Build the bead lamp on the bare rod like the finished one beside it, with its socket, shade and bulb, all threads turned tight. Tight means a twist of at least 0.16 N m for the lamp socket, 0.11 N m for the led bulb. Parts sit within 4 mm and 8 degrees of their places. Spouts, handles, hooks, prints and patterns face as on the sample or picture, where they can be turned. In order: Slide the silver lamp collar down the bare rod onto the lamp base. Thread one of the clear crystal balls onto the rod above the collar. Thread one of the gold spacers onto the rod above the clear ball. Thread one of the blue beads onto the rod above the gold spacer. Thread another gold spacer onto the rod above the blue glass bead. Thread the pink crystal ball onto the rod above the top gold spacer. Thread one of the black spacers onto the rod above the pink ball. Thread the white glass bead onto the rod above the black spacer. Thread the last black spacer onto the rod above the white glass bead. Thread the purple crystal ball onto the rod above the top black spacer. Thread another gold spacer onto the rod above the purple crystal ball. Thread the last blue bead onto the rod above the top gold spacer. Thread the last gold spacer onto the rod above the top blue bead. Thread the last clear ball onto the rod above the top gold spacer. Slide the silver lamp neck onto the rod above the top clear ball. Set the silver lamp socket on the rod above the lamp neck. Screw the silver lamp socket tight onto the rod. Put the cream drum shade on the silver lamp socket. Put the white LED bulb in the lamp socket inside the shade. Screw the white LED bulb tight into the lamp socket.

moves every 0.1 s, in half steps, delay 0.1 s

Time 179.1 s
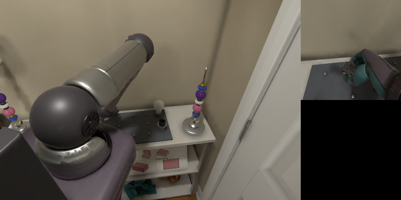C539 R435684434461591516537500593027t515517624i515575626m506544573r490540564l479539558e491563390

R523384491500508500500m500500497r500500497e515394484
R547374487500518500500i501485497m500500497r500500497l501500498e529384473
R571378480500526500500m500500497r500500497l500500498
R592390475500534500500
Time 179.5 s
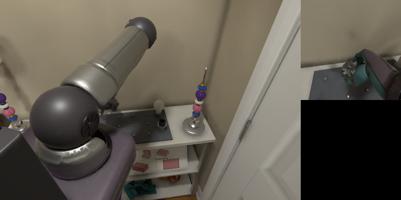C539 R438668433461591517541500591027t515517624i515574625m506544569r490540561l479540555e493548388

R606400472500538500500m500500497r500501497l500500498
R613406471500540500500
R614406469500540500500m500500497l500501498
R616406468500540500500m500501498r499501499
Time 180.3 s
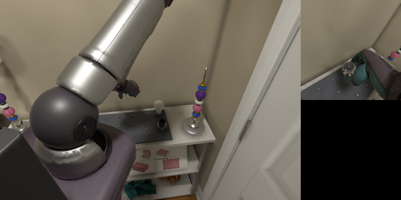C539 R472637426472591532574500567027t515517624i515574625m506545563r490542557l478541551e504515368

R616406471500542500500
R614406469500540500500
R614406472500540500500
R613406471500540500500
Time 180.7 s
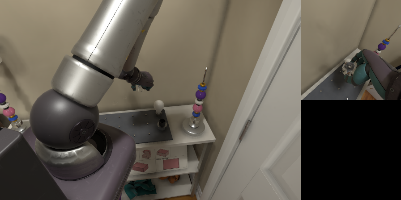C539 R493621421481590538589500546028t515517624i515574625m506546563r490543556l478542551e502496350

R611406472500540500500
R614406472500542500500e450440425
R611406472500542500500
R614406472500542500500
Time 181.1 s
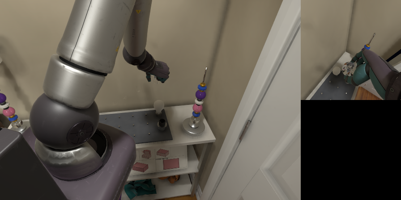C539 R511606417489591541597500525028t515517624i515574625m506546563r490543556l478542551e494485338

R611406472500540500500
R614406472500540500500
R613408474500540500500
R620418481500540500500
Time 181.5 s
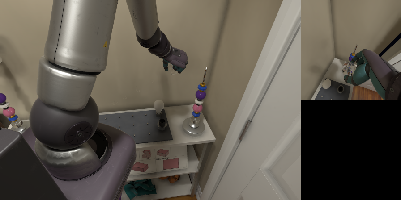C539 R530591413499591542600500502028t515517624i515574625m506546563r490543556l478542551e488480330

R623434492500538500500t500516497r500501500
R625464510500530500500
R618494526500522500500
R595514532
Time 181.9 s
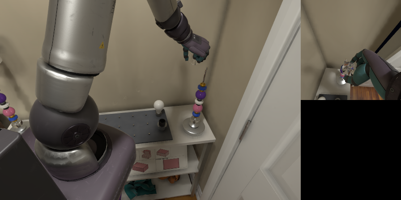C539 R547582412506591542599500484027t514517624i515574625m506546563r490543556l478542551e490481329

R568522528
R536516518
R516508507
hold
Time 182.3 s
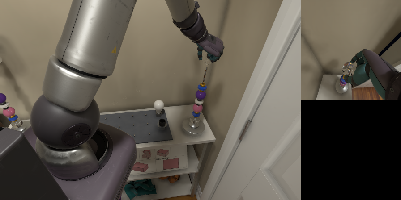C539 R561585417508591541598500479027t514517624i515574625m506546563r490543556l478542551e499486335

hold
hold
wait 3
R496496499
hold
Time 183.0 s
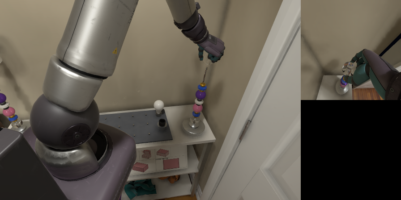C539 R561586417509591541598500479027t514517624i515574625m506546563r490543556l478542551e499487335

hold
hold
hold
R500512497
R503526497
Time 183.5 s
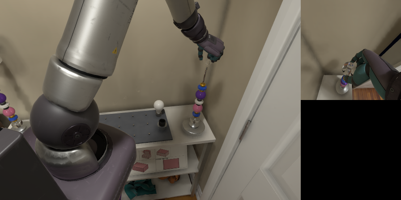C539 R560585418509591541598500479027t514517624i515574625m506546563r490543556l478542551e499487335

R501538496
R500544497
R497560497
R497576497e527532535
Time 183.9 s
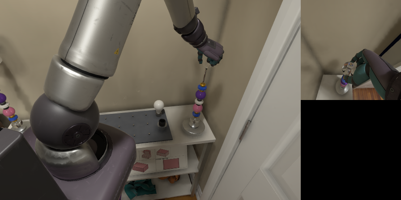C539 R561590418509591541598500479027t514517624i515574625m506546563r490543556l478542551e500488337

R497590497
R499592499
R500576497
R500556497
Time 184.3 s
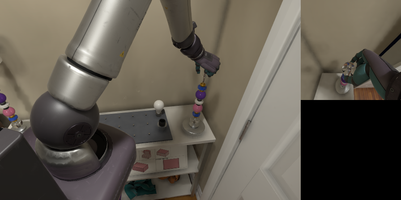C539 R561605418509591541598500479027t514517624i515574625m506546563r490543556l478542551e506495345

R500530497
hold
hold
hold
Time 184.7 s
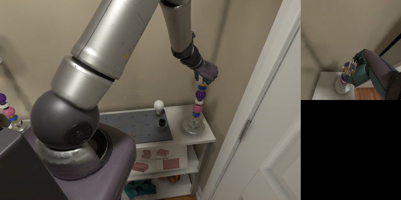C539 R561611418509591541598500479027t514517624i515574625m506546563r490543556l478542551e507497347

hold
hold
R500500497
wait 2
Rt501512498i502488498
R500500494t500504500i500496500
R497496475500498500500t500499500i500501500
R487492453t500497500i500503500
R463494430500490500500t499496500i500505500
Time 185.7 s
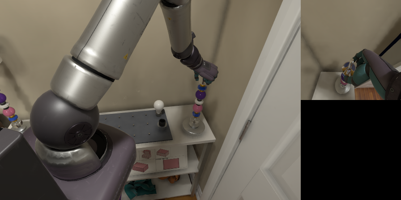C539 R561611416509591541598500480030t515515624i515575625m506546563r490543556l478542551e506496346

R433502426500482500500t500493500i500509500m500499505r500498503l500499504
R403522444500470500500t500495500m500499506r500499503l500499503
R384540470500462500500m500500506r500498506l501498505e507496484
R371554491500458500500m500500506r500499504l500500503e524514498
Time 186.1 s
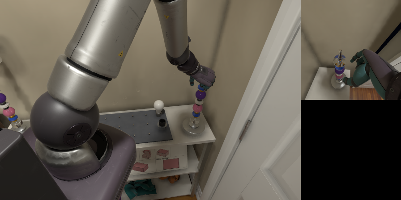C539 R550612406505591542599500490040t515510624i515584625m506545568r490542559l478541554e504492341

R367558501500454500500m500499505l500500503e534526508
R366560505501454501500m500499504r500500502l500500502e537534517
R366558505501452501500r500500502e538542524
R366558505501454501500r500500502l501500501e537548534
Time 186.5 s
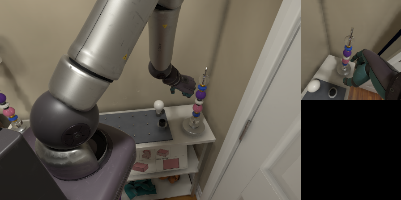C539 R532620406496591542599500511040t515509624i515584625m506544573r490541563l478540557e508495342

R366558505500454500500r500500502l501500501e534556542
R366558505500454500500e532562551
R366560505500452500500r500499501l500499501e526568556
R367560504501452501500e519572563
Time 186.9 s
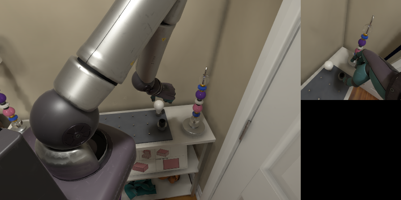C539 R510630407485591539593500536040t515509624i515584625m506544574r490541565l479540558e513503348

R367560504501452501500e511576569
R366558505501454501500e501578574
R366558505500454500500e491580575
R366558505500454500500
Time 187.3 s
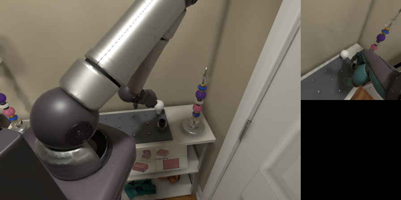C539 R486641408474591533579500561040t515509624i515584625m506544574r490540566l478539559e515518362

R366558505500454500500
R366560505500454500500
R367560507501454501500
R367560507501454501500
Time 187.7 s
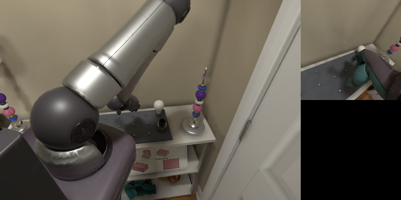C539 R464650409467591526561500579040t515509624i515584625m506544574r490540566l478539559e509530374

R367558507501454501500
R366558505500452500500
R366558505500452500500e434568553
R366558505500454500500
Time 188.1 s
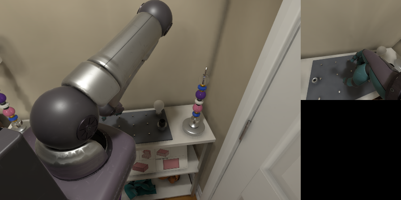C539 R445659410462591518542500591040t515509624i515584625m506544574r490540566l478539559e502539382

R369558505500454500500
R374560505500456500500
R387560504500460500500
R419558502500472500500
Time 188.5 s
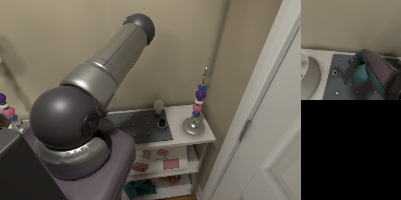C539 R424668411459591507517500599040t515509624i515584625m506544574r490540566l478539559e490549389

R452552500
R482536499501492501500
hold
hold
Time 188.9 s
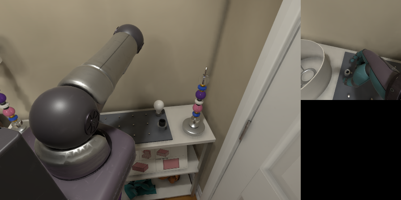C539 R413677411458591502505500600040t515509624i515584625m506544574r490540566l478539559e482558392

R501500499500500500500
hold
hold
hold
